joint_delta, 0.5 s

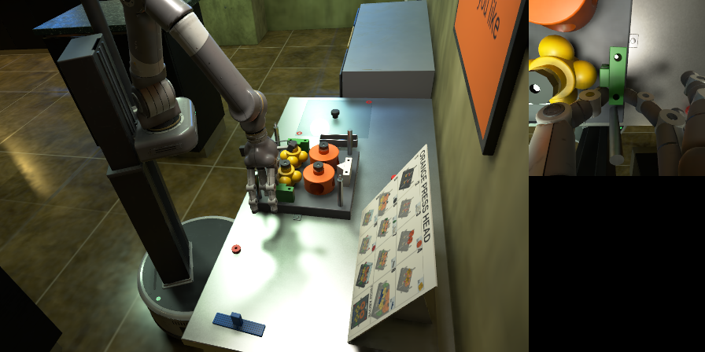R joints 63 19 18 127 -23 31 76, 372 -329 93, 9 -11 -99, -45 -89 6, 14, tips 0 -21 175, 30 95 177, 0 16 178, -30 95 176. Torso joints 730. Base. Camera 294 -1213 863, 5 77 -63, 97 -18 -14

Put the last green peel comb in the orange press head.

R505489505498506514488514t500493500i500515492m500509500r500514493 B500500500
